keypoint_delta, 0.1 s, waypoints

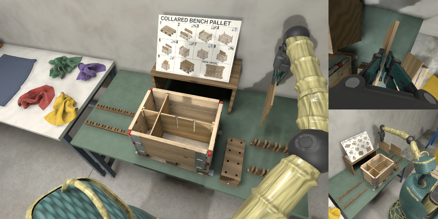R 465 742 699, 0 100 0, 91 0 -42, 6. Base. Camera 1062, -9 79 60, 99 11 0

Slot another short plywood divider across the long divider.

R423434485502500496492500500 B500500499
